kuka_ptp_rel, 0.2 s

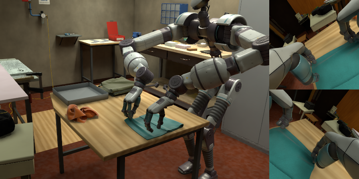R joints 100 22 -96 96 32 -65 77, 764 99 765, 5 1 -100, 98 21 5, 0, tips 20 58 149, 28 69 154, 6 64 151. L joints 117 58 -117 108 35 -45 79, 746 292 770, 4 -1 -100, -100 1 -4, 37, tips 21 -29 153, 30 -87 155, 6 -87 154. Torso joints 420. Base. Camera 1522 1250 1372, -53 -79 -31, -83 55 3

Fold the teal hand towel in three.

R: PTP_REL {A1 -0.17, A2 -0.15, A3 -0.01, A4 -0.34, A5 -0.11, A6 0.18, A7 -0.05}
L: PTP_REL {A1 0.52, A2 -1.00, A3 -0.34, A4 -1.39, A5 3.78, A6 -0.32, A7 -1.46}
L: GRIP(37.6)
